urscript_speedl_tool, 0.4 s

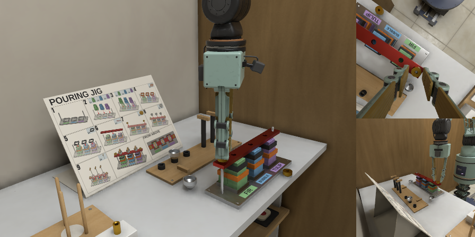R 105 304 660, 0 100 0, -29 0 -96, 37. Camera 456, -1 32 95, 100 3 0

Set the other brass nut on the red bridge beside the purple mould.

speedl(in_tool([0.088, -0.079, -0.027, -0.05, 0.04, -1.04]), a=5)
rq_move(202)
